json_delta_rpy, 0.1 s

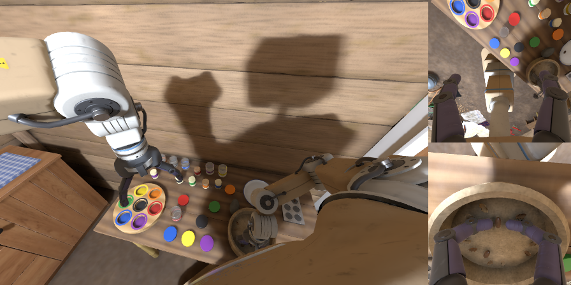R 139 -258 28, 0 0 -100, 67 74 0, 18, tips 0 -18 130, 0 17 130. L 347 -16 390, 0 0 -100, 0 -100 0, 126, tips 0 75 146, 0 -74 147. Base. Head -32 42. Camera 86 -47 746, 63 -39 -67, -53 -85 0

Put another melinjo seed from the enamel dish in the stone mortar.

{}
